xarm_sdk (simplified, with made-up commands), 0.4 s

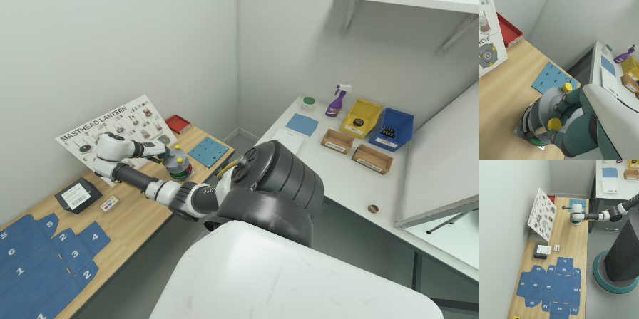R 501 -338 971, 0 0 -100, -26 -97 0, 12, tips 15 33 123, 24 61 125, 6 59 124, -10 43 56, -22 42 51. Base. Head -69 54. Camera 17 -71 1553, 22 -55 -81, -93 -37 0
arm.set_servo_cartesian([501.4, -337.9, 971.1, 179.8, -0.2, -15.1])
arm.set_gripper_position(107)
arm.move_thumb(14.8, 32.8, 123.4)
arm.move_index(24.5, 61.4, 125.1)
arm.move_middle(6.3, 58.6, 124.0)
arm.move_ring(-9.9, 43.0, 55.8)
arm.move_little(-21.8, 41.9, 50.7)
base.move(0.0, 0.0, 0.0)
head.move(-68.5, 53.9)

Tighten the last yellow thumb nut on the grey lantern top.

arm.set_servo_cartesian([501.5, -337.9, 970.6, 179.8, -0.1, -15.1])
arm.set_gripper_position(2)
arm.move_thumb(22.2, 50.3, 117.9)
arm.move_index(21.6, 50.3, 121.6)
arm.move_middle(5.7, 53.4, 121.9)
arm.move_ring(-10.1, 42.7, 55.8)
arm.move_little(-21.1, 41.0, 51.3)
base.move(0.0, -0.1, 0.0)
head.move(-68.5, 53.8)
